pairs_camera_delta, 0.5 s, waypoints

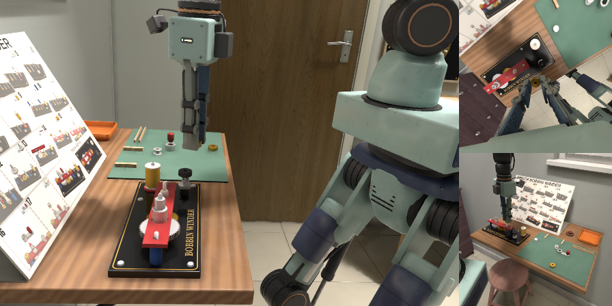R -57 -32 630, -7 93 36, 26 -33 91, 23. Base. Camera 1137, 7 -93 -35

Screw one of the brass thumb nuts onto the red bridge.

position x=-29 y=+59 z=-133 rotation rx=+1.1 ry=-21.4 rz=-7.8 grip=-4 | base forward=+0 left=+0 turn_left=+0.0
